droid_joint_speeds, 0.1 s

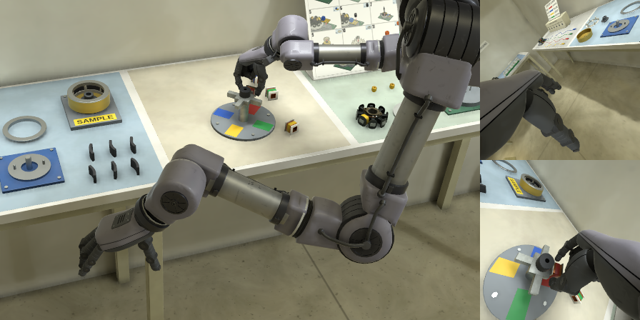R joints -19 20 105 -6 -57 44, 374 -418 92, 0 0 -100, 86 -51 0, 20, tips 15 22 124, 23 71 126, 5 43 74, -11 40 65, -27 37 59. L joints 7 14 103 13 -73 3, 518 346 188, 0 0 -100, -100 0 0, 96, tips 15 12 123, 26 -105 124, 5 -106 125, -16 -106 122, -40 -102 103. Torso joints 658. Base. Camera 248 1218 1131, 7 -78 -62, -99 -13 5

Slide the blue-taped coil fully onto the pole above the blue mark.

[-0.16, 0.54, 0.29, 0.55, 0.01, -0.16, 0.79, 0.000, 0.000, 0.000, 0.000, 0.000, 0.000, 0.000, 0.000, 0.000, 0.000, 0.000, 0.000, 0.000, 0.000, 0.000, 0.00, -0.01, 0.00, -0.01, 0.00, 0.00, 0.00, 0.000, 0.000, 0.000, 0.000, 0.000, 0.000, 0.000, 0.000, 0.000, 0.000, 0.000, 0.000, 0.000, 0.000, 0.000, 0.000, 0.000, 0.000, 0.00]
